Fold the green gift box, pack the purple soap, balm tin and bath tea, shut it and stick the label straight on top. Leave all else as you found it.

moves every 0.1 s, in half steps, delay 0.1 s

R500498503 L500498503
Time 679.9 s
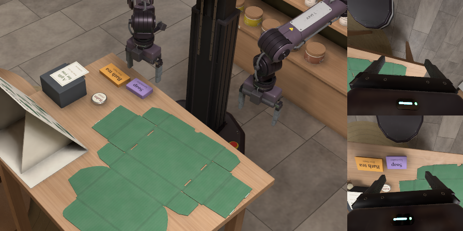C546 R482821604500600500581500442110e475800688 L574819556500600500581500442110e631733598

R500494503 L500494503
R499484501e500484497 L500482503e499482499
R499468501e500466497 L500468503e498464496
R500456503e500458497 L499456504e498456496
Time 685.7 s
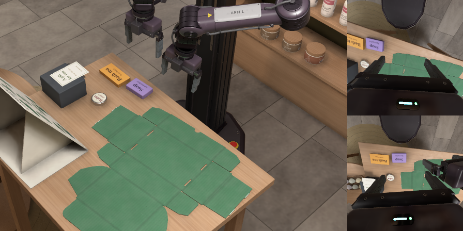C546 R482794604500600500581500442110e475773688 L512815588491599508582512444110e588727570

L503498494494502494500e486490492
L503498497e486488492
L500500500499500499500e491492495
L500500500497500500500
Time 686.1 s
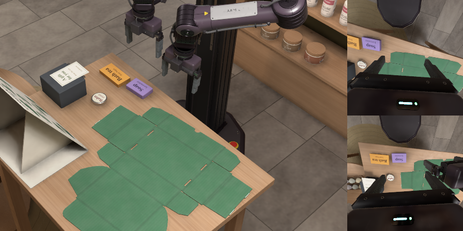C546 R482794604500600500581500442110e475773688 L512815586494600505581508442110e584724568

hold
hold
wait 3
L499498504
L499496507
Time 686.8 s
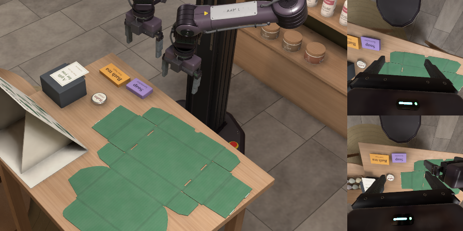C546 R482794604500600500581500442110e475773688 L512815586494600504581507442110e584723568

hold
hold
hold
R499500501
R494498494496500504500
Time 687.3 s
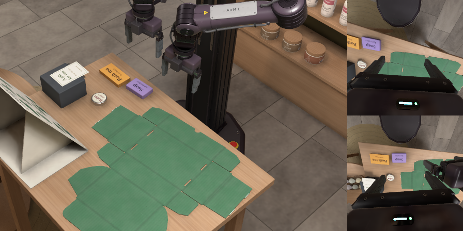C546 R482794604500600500581500442110e475773688 L512815586494600504581507442110e584724568

R487494482488500510500
R481490468481498517500e470498494
R476486452472498523500e459494488
R474480440462496525500e442490489
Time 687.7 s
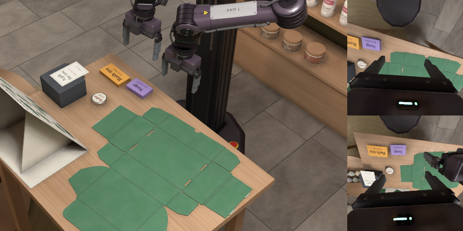C546 R479792598490599489582502442110e471772687 L512815586494600504581507442110e584724568

R479476433457492525500e429484488
R486476431454486522500e419478486
R497480436454480517500e411470487
R507490452458476510500e406460491
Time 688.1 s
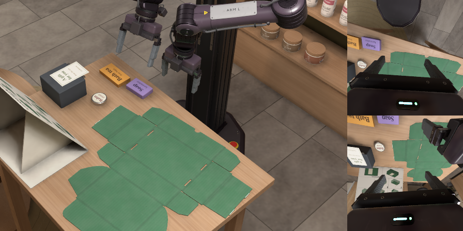C546 R475788582474587457586500448110e455769684 L512815586494600504581507442110e584723568

R514506474467472499500e405452495
R511528500480470492500e407442499
R499548530497472486500e408434507
R482566560512478481500e417430512
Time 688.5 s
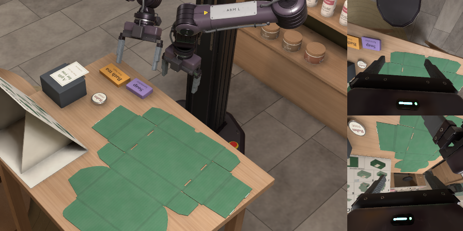C546 R477792578486576436594490468110e433758683 L512815586494600504581507442110e584724568

R463574586526486481500e423428517
R442574608538496481500e431426520
R427566623545508482500e441428524
R420552631548516485500e453434527
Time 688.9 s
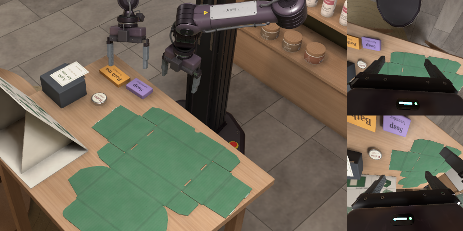C546 R467807598502588453594483471110e416742687 L512815586494600504581507442110e584723568

R423536628548522488500e462440525
R429522618545524490500e472448520
R442510602537524493500e479456519
R457504580528520496500e486468514
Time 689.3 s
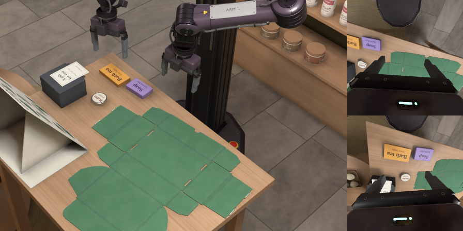C546 R451815624505599484586487451110e407729694 L512815587494600504581507442110e584723568

R473500554521514498500e492482506
R487498529511508500500e497492500
hold
hold
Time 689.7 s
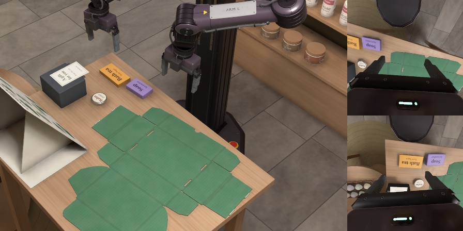C546 R445815634506600495581493442110e405724697 L512815587494600504581507442110e584723568

hold
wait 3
R502498504
hold
hold
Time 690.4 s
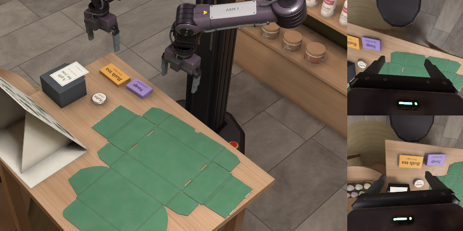C546 R446815634505600496581493442110e405723697 L512815587494600504581507442110e584723568

hold
B500502500
B502508499
B504517498
R506498497 B507527496
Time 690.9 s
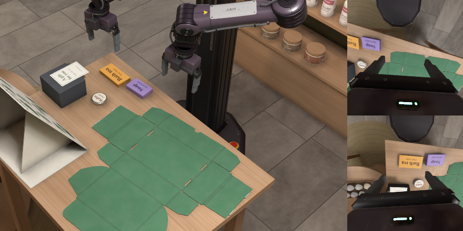C546 R446815634506600495581493442110e406723696 L512814586494600504581507442110e585723567

B509537495
B511545494
B513552494
B514556493
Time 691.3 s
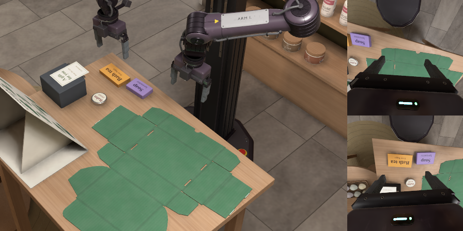C546 R456815622506600495580493441110e416724685 L521815574494600504580507441110e594723554

B515558492
B515558492
B514557493
B513554493
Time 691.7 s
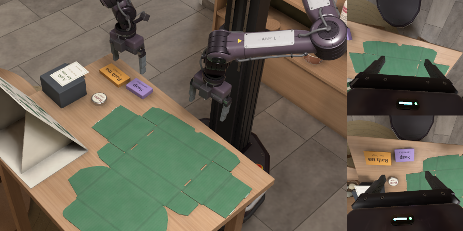C546 R471815603505600495579493439110e433723668 L536815554494600504579507439110e607723532

B512550494
L500498503 B511544494
B509536495
B507527496
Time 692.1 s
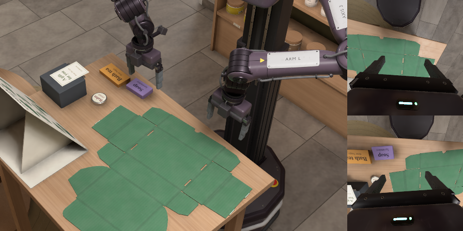C546 R485815587505600496578493437110e448723652 L549815535494600505578507437110e620723513

B504518498
hold
hold
hold
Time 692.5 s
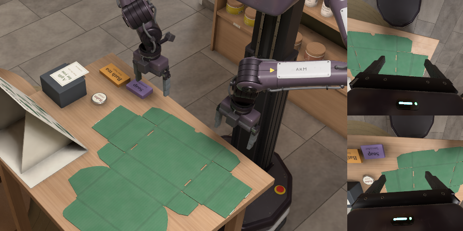C546 R490815580505600496577493437110e453723647 L553815529494600505577507437110e624723506

hold
hold
hold
hold
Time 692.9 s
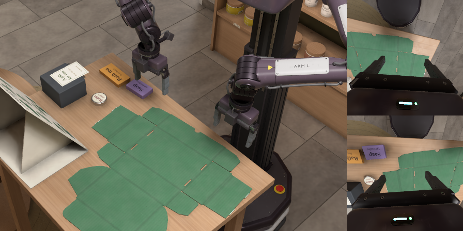C546 R489815582505600495577493437110e453724647 L552814530495600504577507437110e624723506

hold
hold
hold
R500540503500500500460 L500540503500500500460
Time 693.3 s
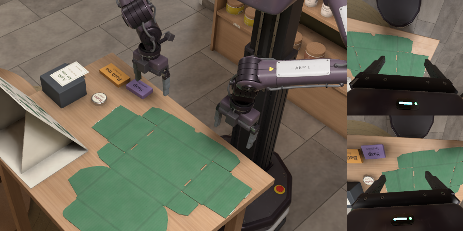C546 R490815581505600495577493437110e453723647 L553815529494600504577507437110e624723506

R501582501500500500460 L503582503500500500460
R501596501500498500460 L504596501500500500460
R500594500 L501594501
R500594503500500500460e518534481 L503594503e478536515
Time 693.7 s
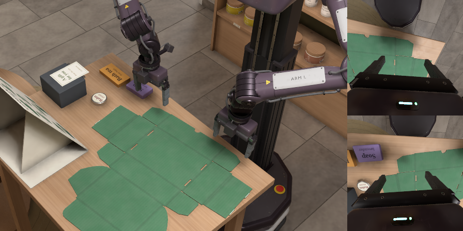C546 R489831581505600496578493437099e457732644 L553832529495600505577507437108e621732509

R500588506500500500468e519532480 L504588504499498501460e475532515
R500560503e515524487 L503558503e483524512
R503530503e508514494 L503530503
R501512501e503506497 L501512501
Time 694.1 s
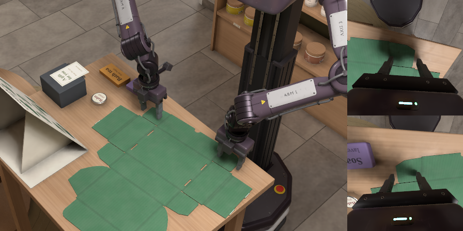C546 R489847581506600496578493437060e460737642 L553847530495600505578507438060e618736511

Re503504497 L501506501
R501508501499500499500 L501506501500500500500
hold
hold
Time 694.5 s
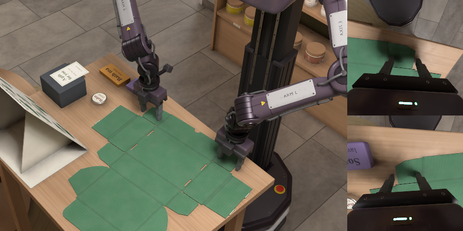C546 R489848581505600496578494437060e460737641 L553848530495600504578506437060e617737512

R510506498 L493504507
R515504493 L488502513
R520502491 L483502515
R521500490 L485500516
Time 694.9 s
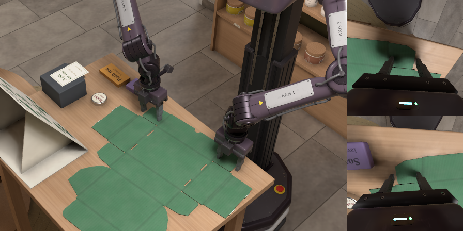C546 R489848581503600497578495437061e460738640 L552848530496600503578505437061e616738512

R515492493 L488490513
R513480495 L490480510
R514466491 L488466510
R518458490 L486458514
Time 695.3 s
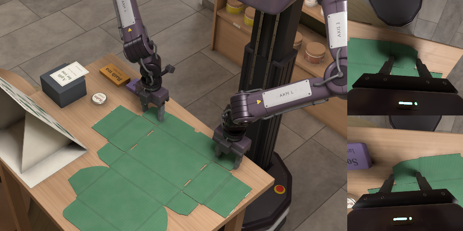C546 R491847580504600497578495437061e460738640 L551847531496600503578505438062e616738512

R522456485 L482456519
R522464485 L482464519503502503500
R503500500e496494499 L499498504
R482534516 L518534487
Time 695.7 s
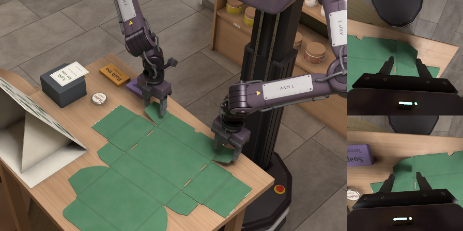C546 R493838579504600496578495437061e459735640 L549839533496600503578505437061e616735510

R482542516 L519544485
R492532509 L513532493e500504503
R506516500 L497516506
R515500493 L488500513
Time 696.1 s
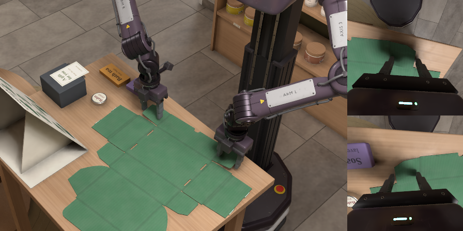C546 R490846581506600496578493437060e459736642 L553846530495600504577506437060e618737511

R514482491 L488482513
R514468491 L489468512
R519458485 L483458515
R525456482 L479456519
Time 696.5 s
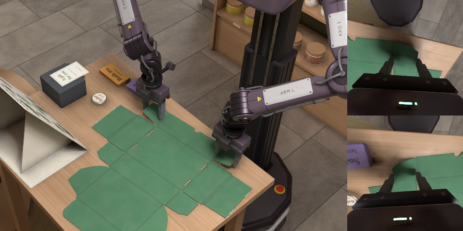C546 R492842579505600496578494437060e459736641 L550842532496600504577506437061e616736511

R529458478 L472458523
R532464475 L470464526
R535470472 L467472529
R538480472499500499500e508502466 L465480531503500503500e466500501
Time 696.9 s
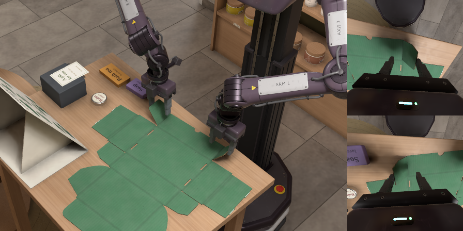C546 R497835575505600496578493437060e459735638 L545835536495600504577506437060e613736510

R542498471490500488500e505506489 L463496533510500512500
R542516471481500476500e503512520 L463514533519500524500
R532524478477500472500e502514535 L470526529523500528500
R525526482477500472500 L478528520522500529500
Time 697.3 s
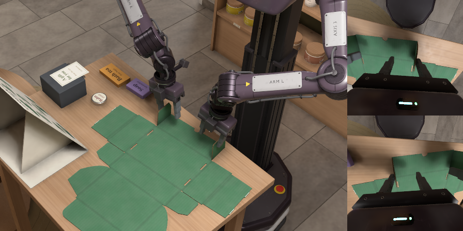C546 R506834568515598489576482438060e460737636 L537834543486598512576518438060e611737511

R517530488475500471500 L486528514522500529500
R510528493477502472500 L493528507520500528500
R503524497484502482500 L496524502515500519500
R500518500493500493500 L499518501507500510500
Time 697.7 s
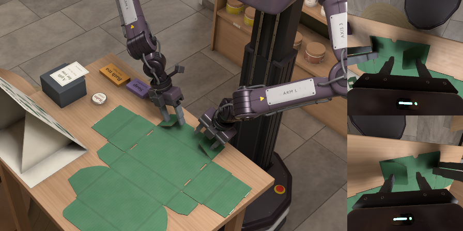C546 R510840565534590472569456443060e461740645 L533841547466590528570543443060e620740514

R499512501497500497500 L500512500
R499506501
R500508500 L501506499
R496504504503500503500 L506502497499500499500
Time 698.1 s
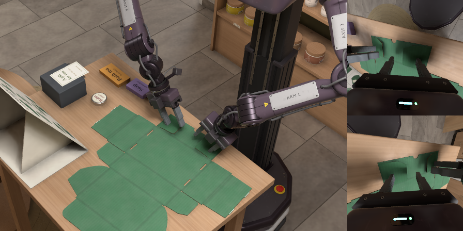C546 R510842565538587469568451445059e462741646 L532843547463588531568548445060e621741514

R476482522509500511500 L525482480493500490500
R453456541516500518500 L549456461484498479500
R446436545519500524500e473452511 L557436458480500475500e516450474
R446434545520500525500e476452499 L557434458480500475500e506452476
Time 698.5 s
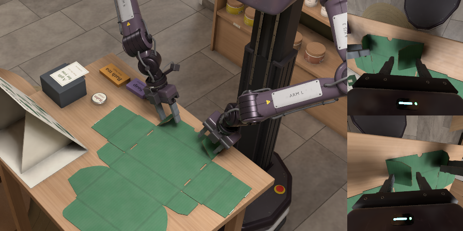C546 R503836570529593476572462441060e458734649 L539837541471593523572537442060e624735511

R438444524519500524500 L537442444481500476500e490462479
R431456497518500522500 L511456430482500478500
R427476464513500515500 L480476420487500485500
R428492437507500507500 L455494416494500492500
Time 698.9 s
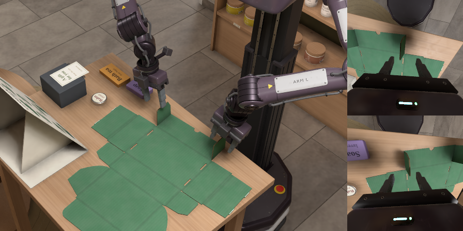C546 R491826574514598488576481438060e455729646 L545826530485598511576519438060e622729508

R429498427504500504500 L447500416497500494500
R430500431503500506500 L448498418496500496500
R432498432504500507500e515492420 L447496419494500494500e421490499
R433498431503500506500e522488413 L447498419494500494500e412490502
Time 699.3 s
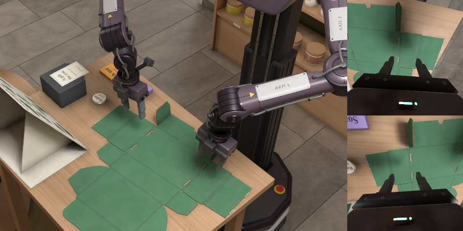C546 R474826559510599492577487437060e457728633 L534826511490599508577513438060e610728507

R432504430503500506500 L446504418496500496500e406492512
R436514437503500506500 L451516423496500496500
R458536460 L468538450
R481558485500500503500 L488556478
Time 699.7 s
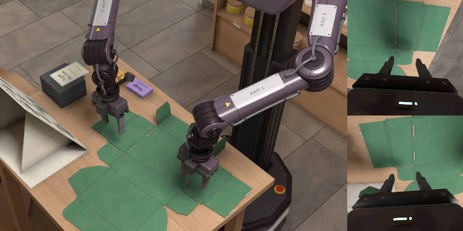C546 R459827543507600495577492437060e463727614 L522828493494600505577508437060e590727509

R496548499 L500548494497500500500
R500524503 L501526501
R502510504 L503510503
hold
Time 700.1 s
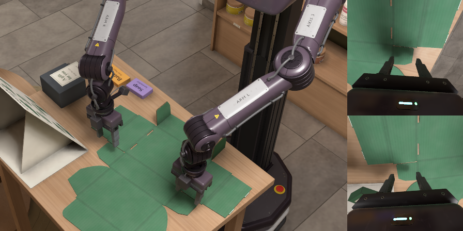C546 R456837541506600495577493437060e469731607 L519838489495600504577507437060e582731514

hold
hold
hold
hold
